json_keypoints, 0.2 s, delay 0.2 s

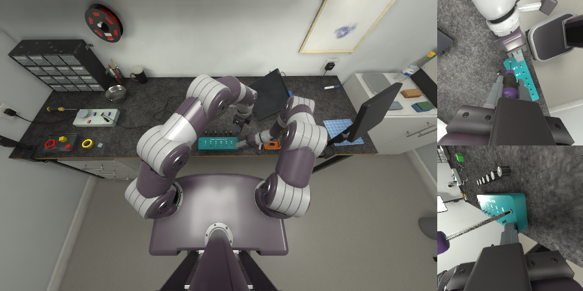R 395 -120 46, -1 81 -59, 2 -59 -81, 0. L 433 -114 195, 1 0 -100, -82 57 -1, 30. Base. Head 0 64. Camera 1 -1 856, 44 0 -90, 0 -100 0
{"right": {"points": [395.9, -216.7, 117.2, 395.0, -113.9, 54.6, 395.3, -125.7, 38.4]}, "left": {"points": [432.1, -113.9, 315.4, 412.2, -99.9, 195.3, 453.4, -128.2, 195.5]}, "base": [0.0, 0.0, 0.000], "head": [0.000, 1.119]}

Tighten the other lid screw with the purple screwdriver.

{"right": {"points": [396.0, -215.0, 112.3, 394.8, -113.3, 47.8, 395.1, -125.4, 31.8]}, "left": {"points": [432.5, -109.9, 326.0, 423.8, -105.4, 205.9, 441.6, -115.4, 206.0]}, "base": [-0.1, -0.1, 0.000]}
